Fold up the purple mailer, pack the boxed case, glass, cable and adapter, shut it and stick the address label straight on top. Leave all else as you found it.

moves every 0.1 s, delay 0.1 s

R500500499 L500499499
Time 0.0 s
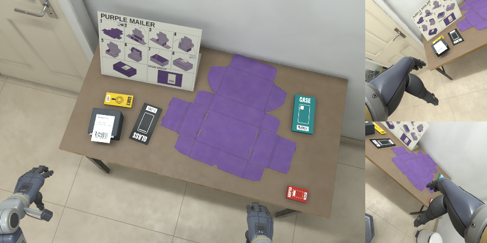C572 R550804264500600500510500600096t515488623i521606624m504606625r487607622l472604602e560814193 L385802291500600500491500400096t515512623i521394624m504394625r487393622l472396602e385805212

B503497494
B511490480
B521482462
B528475449
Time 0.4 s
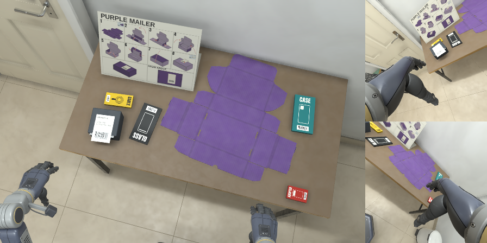C572 R555803262501600500514500599096t515488623i521606624m504606625r487607622l472604602e563814193 L391802297501600501487501401096t515512623i521394624m504394625r487393622l472396602e387805216

L507500504 B531472443
B529473446
B524479456
B515487472
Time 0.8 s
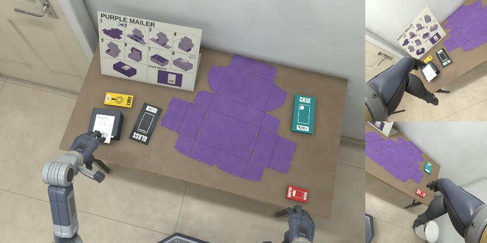C572 R584805262500600499530501595096t515488623i521606624m504606625r487607622l472604602e576814190 L428803324499600499470499405096t515512623i521394624m504394625r487393622l472396602e407805242

hold
hold
hold
hold
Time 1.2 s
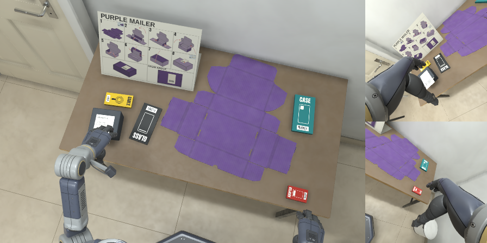C572 R586803259500600500533500594096t515488623i521606624m504606625r487607622l472604602e579814189 L433802325500600500467500406096t515512623i521394624m504394625r487393622l472396602e414805249

hold
hold
hold
hold
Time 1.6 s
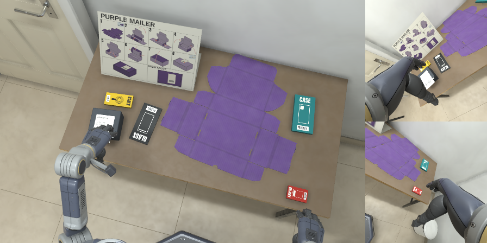C572 R587804260500600500533500594096t515488623i521606624m504606625r487607622l472604602e580814189 L433802327500600500467500406096t515512623i521394624m504394625r487393622l472396602e413805249

hold
hold
hold
R501504499e501504500 L501504500e500504501
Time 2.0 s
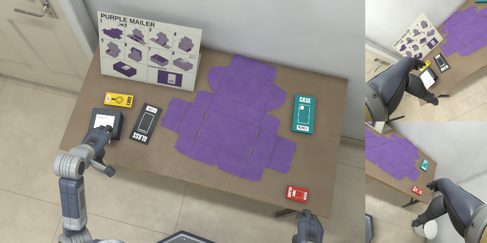C572 R587804260500600500533500594096t515488623i521606624m504606625r487607622l472604602e580814189 L433802326500600500467500406096t515512623i521394624m504394625r487393622l472396602e413805249

R501510499e500510500 L501510499e500510500
R500516499e500516500 L500515498e500516500
R500521499e496521500 L499520499e501520500
R500525498e488524499 L500524499e503523498
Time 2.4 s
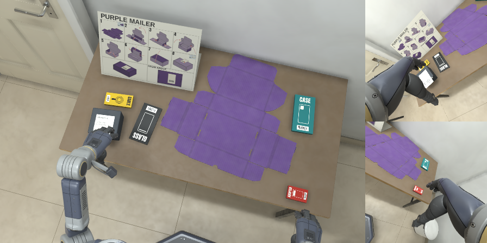C572 R587809260500600500533500594096t515488623i521606624m504606625r487607622l472604602e579818189 L433808326500600500467500406096t515512623i521394624m504394625r487393622l472396602e414810249

R500524498e489523499 L500524499e503522498
R500521499e496521500 L500520499e501520499
R500520499e500520501 L500519499e500519500
R500520499e501520500 L500519499e500520500
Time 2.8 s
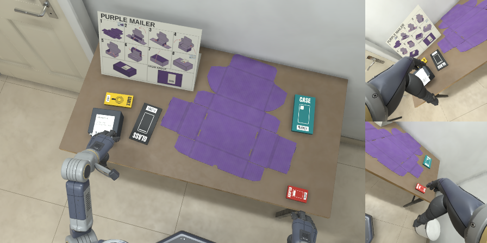C572 R587820260500600500533500594096t515488623i521606624m504606625r487607622l472604602e575829189 L433818326500600500467500406096t515512623i521394624m504394625r487393622l472396602e415820248

R500518499e504519500 L500518499e499519501
R500518499e503519500 L500518498e499519501
R500519499e501520500 L500519498e500520500
R500519498e501520500 L500519499e499520501
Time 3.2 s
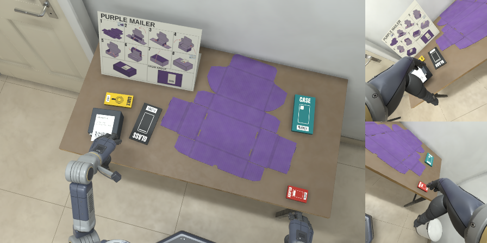C572 R587829260500600500533500594096t515488623i521606624m504606625r487607622l472604602e576837189 L433827326500600500467500406096t515512623i521394624m504394625r487393622l472396602e415828248

R500520498e500520500 L500519499e499520501
R500520499e501520500 L500519499e500520501
R500520499e501520500 L500519499e500520501
R500520499e500520500 L500520499e500520500
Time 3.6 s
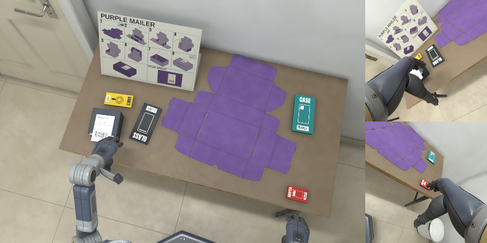C572 R587838260500600500533500594096t515488623i521606624m504606625r487607622l472604602e576847189 L433836326500600500467500406096t515512623i521394624m504394625r487393622l472396602e415838248

R500518499e504519500 L500518499e498519501
R500513499e516515501 L500512499e495516504
R500507499e513508501 L500506499e496509504
Re503502501
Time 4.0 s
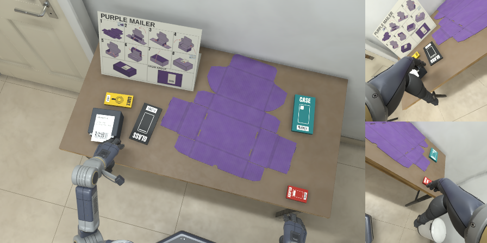C572 R587845260500600500533500594096t515488623i521606624m504606625r487607622l472604602e579855189 L433843326500600500467500406096t515512623i521394624m504394625r487393622l472396602e414846249

hold
L500500499
hold
hold
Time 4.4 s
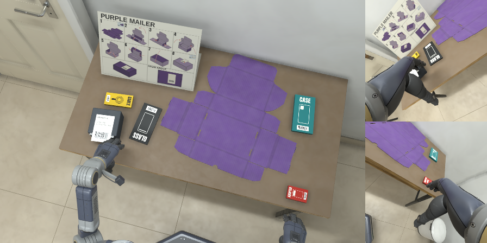C572 R587845260500600500533500594096t515488623i521606624m504606625r487607622l472604602e580855189 L433843326500600500467500406096t515512623i521394624m504394625r487393622l472396602e413846249

hold
Li501500500r500508501l500501501
Li502500500m501500500r500538496l502520507
Lm502500500r502563471l505552498
Li502500500r502554450l507563471
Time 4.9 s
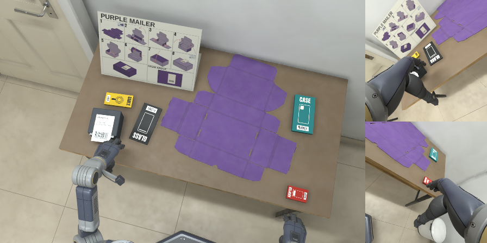C572 R587845260500600500533500594096t515488623i521606624m504606625r487607622l472604602e580855189 L433843326500600500467500406096t515512623i522395624m504394625r487418621l473408607e413846249

Lr502527451l505542452
Lr501505472
Ll500500482
hold
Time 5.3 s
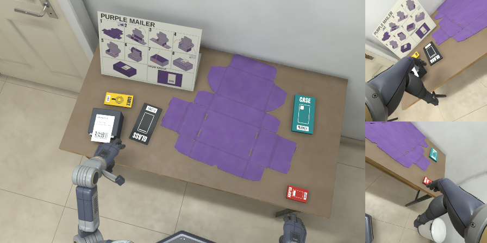C572 R587845260500600500533500594096t515488623i521606624m504606625r487607622l472604602e580855189 L433843326500600500467500406096t515512623i524395624m506394625r490460568l478462563e413847249

Lr500500499l501500498
Ri501500500r500492501l500499501
Ri502500500m501500500r500462496l502480507
Rm502500500r502437471l505448498
Ri502500500m502500500r502446450l507437471
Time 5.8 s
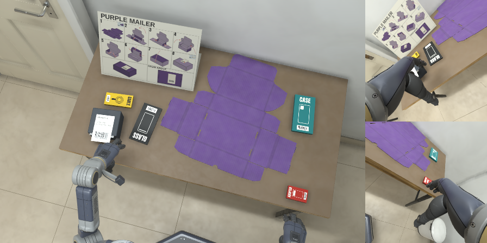C572 R587845260500600500533500594096t515488623i522605624m504606625r487594623l472600605e580855189 L433843326500600500467500406096t515512623i524395624m506394625r490460566l479461560e413847249

Rr502473451l505458452
Rr501495472
Rl500500482
hold
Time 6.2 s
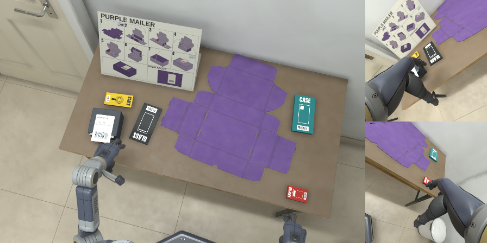C572 R587845260500600500533500594096t515488623i524605624m506606625r490540569l478538565e580855189 L433843326500600500467500406096t515512623i524395624m506394625r490460566l479461560e413847249

R501502511r500500499l501500498 L509502507
R504506531 L524506521
R507509545499501500500 L535510532499501501500
R508510549 L539511534
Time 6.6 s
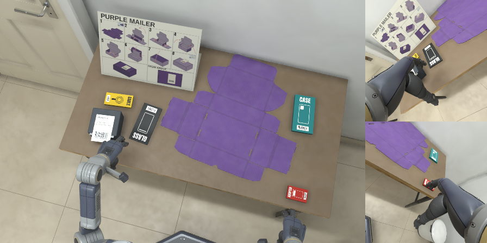C572 R587846266500600500533500594096t515488623i524605624m506606625r490540567l479538560e585854192 L438845331500600500467500406096t515512623i524395624m506394625r490460566l479461560e414846253

R508510549500501501500e527485528 L538510534500501500500
R507509548500501501500e524484529 L537510533500501500500
R507509548e518485532 L537510532
R507509549501501500500e514486533 L537510533500501500500
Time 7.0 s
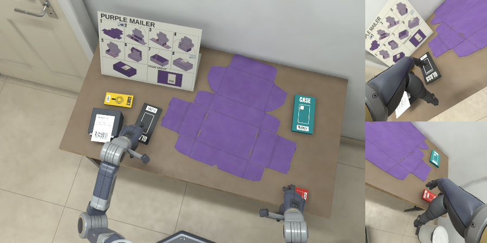C572 R591851288499600497534503594096t515488623i524605624m506606625r490540566l479539560e598847206 L455850347499600498465497406096t515512623i524395624m506394625r490460566l479461560e417842267

R507510549500501500500e511485533 L537510534
R508510549500501500500e507484534 L537510534
R508509548e504484534 L537510534500501500500
R507509548501501500500e502483534 L537510534
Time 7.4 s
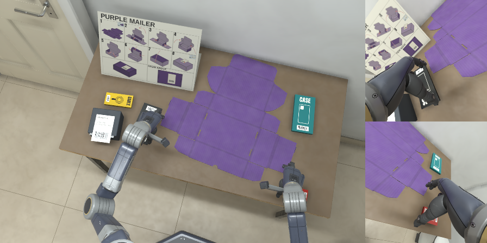C572 R593855311498600496535504593096t515488623i524605624m506606625r490540566l479539560e603840221 L471855362499600497464496407096t515512623i524395624m506394625r490460566l479461560e423836281

R507509548e499481535 L537509533
R507510548500501500500e496480537 L537509533501500500500
R508510548e493479538 L537510534500501500500
R507509548500501500500e488477539 L537510534
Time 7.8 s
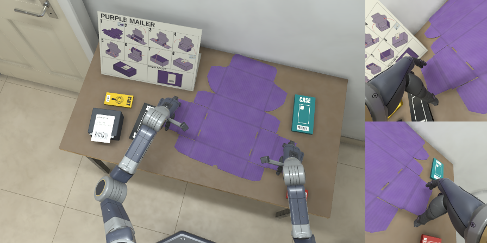C572 R596860333498600495536505593096t515488623i524605624m506606625r490540566l479539560e602831237 L488860378498600495463495407096t515512623i524395624m506394625r490460566l479461560e435828294

R506506537e488481530 L528506526
R503502516 L512502511501500500500
hold
hold
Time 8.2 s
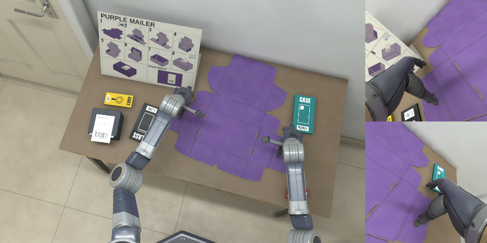C572 R598863349498600494537506593096t515488623i524605624m506606625r490540566l479539560e598824249 L500863389498600494462494408096t515512623i524395624m506394625r490460566l479461560e448820302

R500500498
hold
hold
R500500499 L500499499
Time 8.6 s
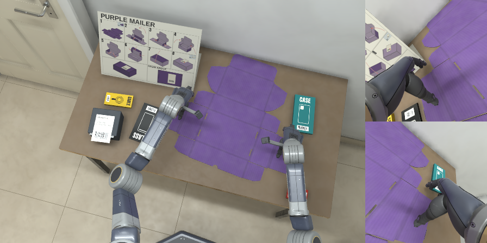C572 R598863348498600495537505593096t515488623i524605624m506606625r490540566l479539560e598824249 L499863389498600495462495408096t515512623i524395624m506394625r490460566l479461560e447821302

R500500499
hold
hold
R500513500 L499512500
R500524500 L499524500
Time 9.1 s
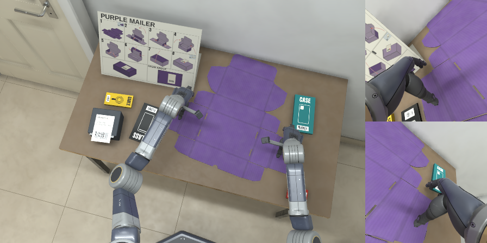C572 R598863348498600495537505593096t515488623i524605624m506606625r490540566l479539560e598824249 L499863389498600495462495408096t515512623i524395624m506394625r490460566l479461560e447821302

R499518500 L499518499
hold
hold
hold
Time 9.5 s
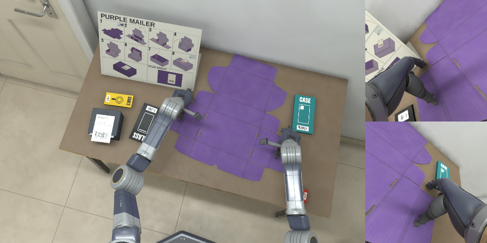C572 R598870349498600495537506593096t515488623i524605624m506606625r490540566l479539560e597826249 L499870389498600495462495408096t515512623i524395624m506394625r490460566l479461560e448823301

hold
hold
R500498498
L500498498
hold
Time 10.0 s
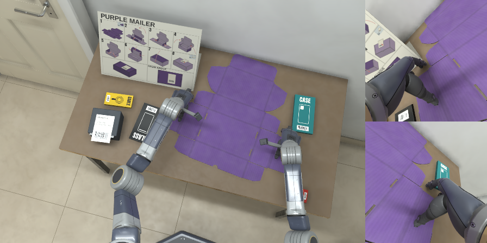C572 R598870349498600495537505593096t515488623i524605624m506606625r490540566l479539560e597826249 L499870389498600495462495408096t515512623i524395624m506394625r490460566l479461560e448823301

hold
hold
L500500499
R499501499 L500502499
R499504499 L500503499
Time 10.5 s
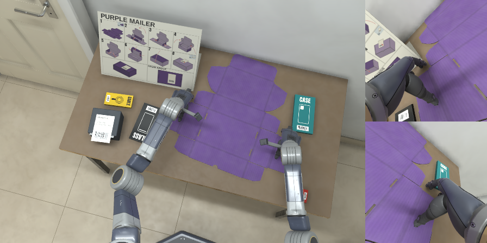C572 R598870349498600495537505593096t515488623i524605624m506606625r490540566l479539560e597826248 L499870389498600495462495408096t515512623i524395624m506394625r490460566l479461560e448823301

R500505499 L500504499
R500505499 L500505499
R500506499 L500506498
R500500499500500500500 L500500499500500500500
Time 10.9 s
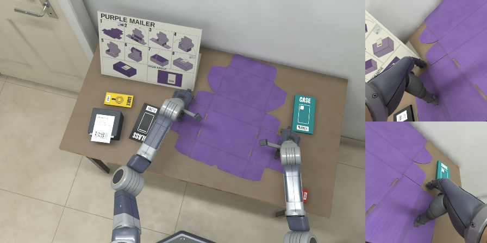C572 R598871349498600496537505593096t515488623i524605624m506606625r490540566l479539560e596827248 L499871389498600496462496408096t515512623i524395624m506394625r490460566l479461560e449823301

hold
Lm501500500
hold
hold
Rm500501500
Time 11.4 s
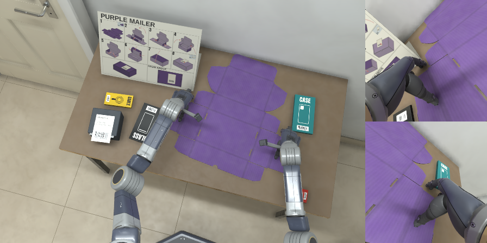C572 R598871349498600496537504593096t515488623i524605624m506606625r490540566l479539560e596827248 L499871389498600496462496407096t515512623i524395624m506394625r490460566l479461560e449824301

hold
R498501495 L499501493499500500500m501499501
R494503490499500501500m501501500 L497502487
R491503484 L493503479499499501500
R490502478499499501500 L489503472498498501500m500504501
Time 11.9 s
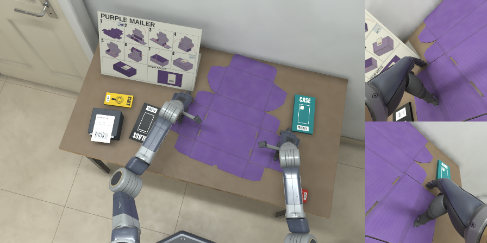C572 R597872346498600496537505593096t515488623i524605624m506610624r490540566l479539560e597828247 L499871386498600496463496407096t515512623i524395624m507389625r490460566l479461560e447826299

R490502475498498500500m500495502 L487503468498498500500m500505501
R489502476498498500500m500495502 L486503468498498500500m500506501
R489502476499498501500m500494501 L486503468498497501500m500506501
R489502476499497501500m500494501 L487502468m499507501e486514481
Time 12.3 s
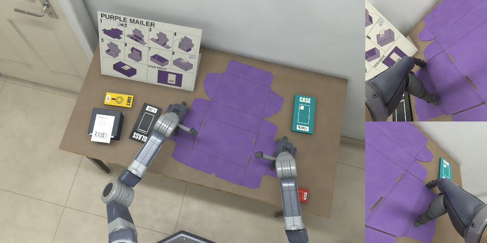C572 R593871337499600496535504594096t515488623i524606624m507610625r490540566l479539560e598834239 L493871373499600496466496406096t515512623i524394624m507391625r490460566l479461560e439835291

R490502477498497501500m499494501 L488502468498498501500e487513481
R490502478498497501500i499499500m499494501 L488502468498497500500i499500500m499506501e490515479
R491502479498497500500 L488502468498497500500e492515478
R491502480498496500500e501506487 L487502468498496501500m500505501
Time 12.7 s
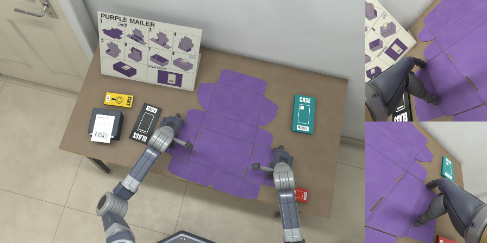C572 R589871327499600496531504595096t515488623i523606624m506607625r490540566l479539560e597840231 L488871359499600496469496405096t515512623i524394624m506393625r490460566l479461560e433842280

R491502480498496501500e501506486 L487502468498496501500
R492502480498497501500e498507486 L488502468498496501500m500505501
R494502485499498501500e498505490 L492502475
R496502493i501500500 L496502488
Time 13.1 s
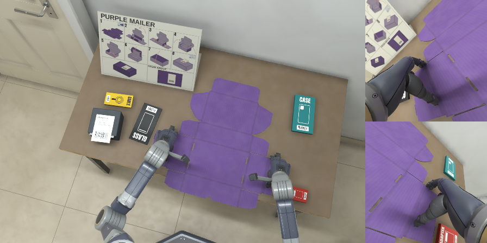C572 R586871320499600495526505596096t515488623i523605624m506606625r490540566l479539560e597843224 L484871347499600496474496403096t515512623i523394624m506393625r490460566l479461560e431849269

R499493499 L499493499m500505501
R502479503m501496501 L499479504i501500500
R502477504m501501500 L499477504m500501500
R500488501m500503499 L500488501m500497499
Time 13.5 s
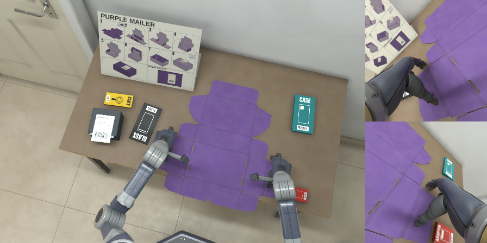C572 R586866320498600495526505596096t515488623i524605624m506602626r490540566l479539560e598842225 L483866346498600495475494403096t515512623i524394624m506398626r490460566l479461560e430848270

Rm500504499 Lm500496499
hold
Lm500498500
B498499506
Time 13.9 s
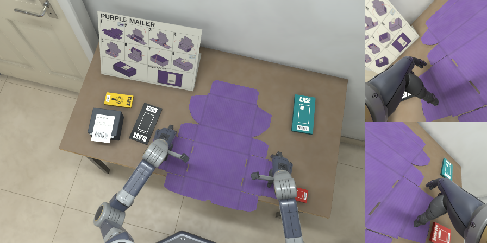C572 R586865320498600495526506596096t515488623i524605624m506606625r490540566l479539560e599841226 L483864346498600494475494403096t515512623i524395624m506394625r490460566l479461560e430847272

B493497518
B489494529
B489494530
B494497518
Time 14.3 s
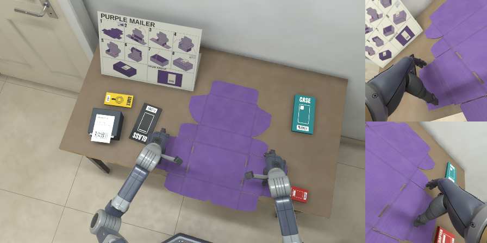C572 R579865321499600494519506598096t515488623i524605624m506606625r490540566l479539560e598841228 L474864341499600494481494402096t515512623i524395624m506394625r490460566l479461560e427847265

hold
hold
hold
R499498498500499500500
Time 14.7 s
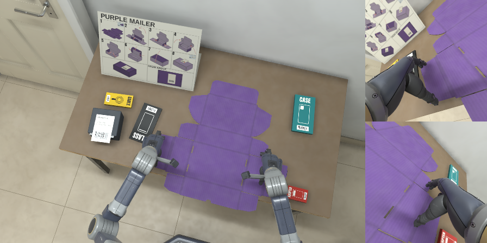C572 R577865322499600494518506598096t515488623i524605624m506606625r490540566l479539560e597841230 L472865340499600494483494402096t515512623i524395624m506394625r490460566l479461560e425847261

hold
hold
hold
R494498487504494501500t500501500i500498501m500498500 L515500500501508500500
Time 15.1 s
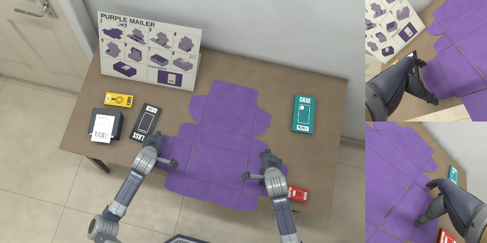C572 R576864322499600494517506598096t515488623i524605624m506606625r490540566l479539560e597841230 L472864340499600494483494402096t515512623i524395624m506394625r490460566l479461560e425847261

R488496473509488501500t500510501i500485501m500489500 L530500501501515499500
R487495468511486501500t500511501i500484501m500487500 L535500500501517499500
R487495468511485501500t500515501i500488500m500487500 L534499500501518499500
R487495469510485501500t500513500i500489500m500487500e479518459 L534500501501518498500
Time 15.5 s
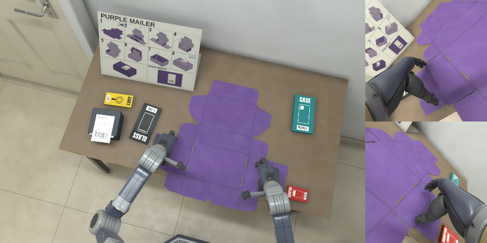C572 R572863311497600507499493600080t515498624i524591625m506595625r490540566l479539560e594848217 L484865340498600495462495408096t515512623i524395624m506394625r490460566l479461560e427845265

R487496470510486502500t500513500i500488500m500488500e473516461 L534500502502518498500
R487496470510486502500t500512500i500494500m500488500 L534500502502518498500
R487496470510486501500t500505500i500495500m500495500 L533500501501517498500
R488497474508487501500t500503500m500496500e438514485 L529500500501515499500
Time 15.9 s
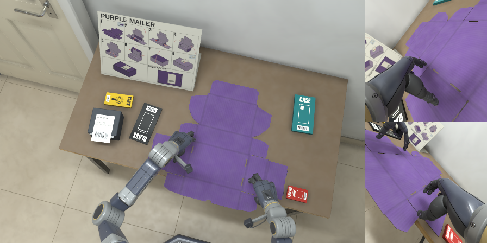C572 R566861299492597522478476595052t515513624i524580625m506581625r490540566l479539560e580856199 L500865342500600497438498422096t515512623i524395624m506394625r490460566l479461560e430842272

R490497479507489501500i500498500m500499500e424510506 L524500501501513499500
R489498481506489501500t500511499i499494499m500494499r500501498l500501498e417501521 L523500501501512498500e507491512
R483500482506487502500t500503500i500498500m500499500r500500499l500501499e433493520 L527500501501514498500
R476503483506485503500t501511498i499495499m500494499r500501498l500501498e456491510 L532500501502516499500
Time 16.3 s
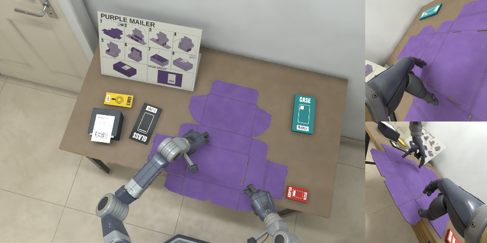C572 R561859290485593533463464586042t515519624i524575625m506576625r490540565l479539559e546860199 L512865343501600499422500437096t515512623i524395624m506394625r490460566l479461560e434838278

R471505487506484504500t500496501i500503501m500502501r500500501l500500501e475494503 L535500501502517499500
R468506492505483505500i500503500e487496499 L535500501501518498500
R466506495505483505500e493497498 L534500501501517498500
R466505496505483505500t500497500e496498497 L531502501502516498500
